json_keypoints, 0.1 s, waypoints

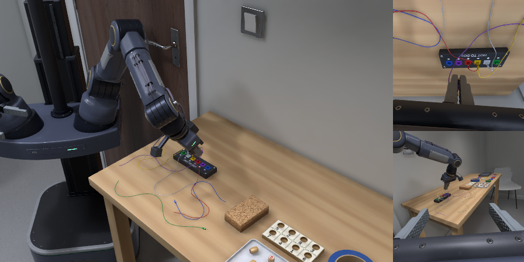R 399 -33 189, 32 94 -7, 95 -33 -1, 110. L 469 500 81, -31 43 -85, -85 -53 5, 3. Camera 1488 410 840, -83 7 -56, 11 99 -3
{"right": {"points": [360.6, -146.2, 197.8, 338.0, -11.8, 190.2, 460.9, -54.2, 188.4]}, "left": {"points": [506.5, 448.2, 182.6, 459.3, 493.8, 81.5, 478.7, 505.8, 80.5]}}

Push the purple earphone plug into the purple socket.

{"right": {"points": [360.2, -146.4, 197.7, 337.6, -12.0, 190.1, 460.5, -54.4, 188.4]}, "left": {"points": [498.4, 463.2, 166.7, 456.7, 500.8, 60.2, 472.5, 513.0, 60.2]}}
